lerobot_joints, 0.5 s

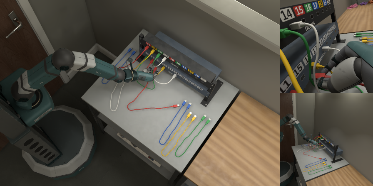R joints 29 44 102 -30 69, 690 -310 901, 81 19 -55, 22 -98 0, 2, tips 15 36 124, 16 60 125, 7 45 63. Torso joints 573. Base. Camera 111 -866 2480, 25 29 -92, 75 -67 -1
{"j1.pos": 29.2, "j2.pos": 43.6, "j3.pos": 102.2, "j4.pos": -29.6, "j5.pos": 68.5, "grip.pos": 2, "thumb_x.pos": 15.4, "thumb_y.pos": 35.9, "thumb_z.pos": 124.0, "index_x.pos": 15.8, "index_y.pos": 59.8, "index_z.pos": 125.5, "middle_x.pos": 6.9, "middle_y.pos": 45.2, "middle_z.pos": 62.6, "t1.pos": 572.9, "forward.pos": 0.0, "left.pos": 0.0, "turn_left.pos": 0.0}

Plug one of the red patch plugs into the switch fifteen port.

{"j1.pos": 28.5, "j2.pos": 44.4, "j3.pos": 101.1, "j4.pos": -29.6, "j5.pos": 68.4, "grip.pos": 0, "thumb_x.pos": 15.5, "thumb_y.pos": 43.8, "thumb_z.pos": 122.0, "index_x.pos": 16.9, "index_y.pos": 51.4, "index_z.pos": 123.4, "middle_x.pos": 6.8, "middle_y.pos": 45.3, "middle_z.pos": 62.6, "t1.pos": 572.9, "forward.pos": 0.0, "left.pos": 0.0, "turn_left.pos": 0.0}
